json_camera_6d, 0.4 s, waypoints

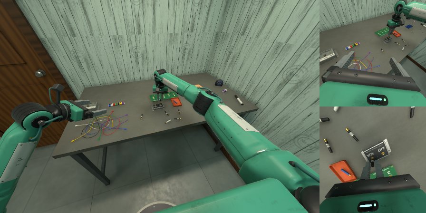R 4 -56 858, -1 76 65, -100 -2 1, 15. L -320 1 527, 37 -14 92, 88 37 -30, 110. Camera 591, 0 -76 -66
{"right": {"position": [0.004, -0.056, 0.858], "rotation": [-0.023, 0.654, -0.756, -1.000, -0.020, 0.013], "gripper": 0.015}, "left": {"position": [-0.320, 0.001, 0.527], "rotation": [0.298, -0.918, -0.262, 0.881, 0.370, -0.296], "gripper": 0.110}}

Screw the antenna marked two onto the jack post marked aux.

{"right": {"position": [0.004, -0.056, 0.859], "rotation": [-0.026, 0.654, -0.756, -1.000, -0.022, 0.016], "gripper": 0.000}, "left": {"position": [-0.319, 0.001, 0.526], "rotation": [0.299, -0.917, -0.263, 0.881, 0.371, -0.295], "gripper": 0.110}}
